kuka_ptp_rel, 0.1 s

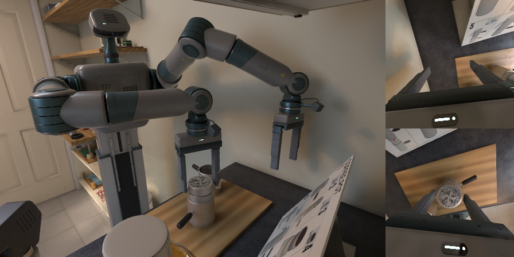R joints 90 4 -91 82 -90 89 -91, 607 86 139, 0 0 -100, -19 -98 0, 90. L joints 115 -11 132 84 64 64 133, 682 385 156, 5 -12 -99, 19 -97 12, 128. Torso joints 790. Camera 1102 -225 509, -82 49 -31, 52 85 -5

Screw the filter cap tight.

R: PTP_REL {A1 -0.08, A2 0.21, A3 0.11, A4 0.28, A5 -0.10, A6 -0.24, A7 -11.61}
